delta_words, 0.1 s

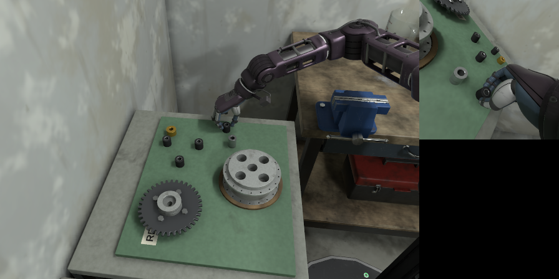R 42 652 678, 1 100 0, -99 1 -13, 20, tips 13 21 104, 20 54 105, 5 54 105, -9 34 55, -18 33 50. Base. Camera 693, -1 73 69, 100 1 0

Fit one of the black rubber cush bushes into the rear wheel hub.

R right 0 close 16t500499500i500501500m500495500r500500500l500500500 B500500500
